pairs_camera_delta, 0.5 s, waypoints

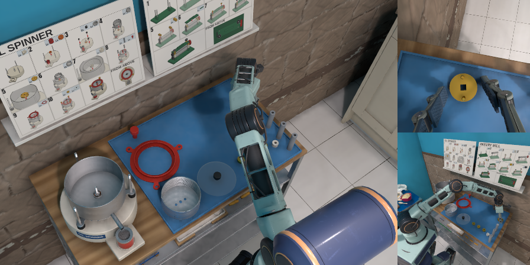R 183 -122 1825, 7 36 93, 88 41 -23, 68. Base. Camera 1445, 6 -57 -82

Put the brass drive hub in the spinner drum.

position x=+0 y=+0 z=+0 rotation rx=+0.1 ry=+0.2 rz=+0.3 grip=-40 | base forward=+0 left=+0 turn_left=+0.0
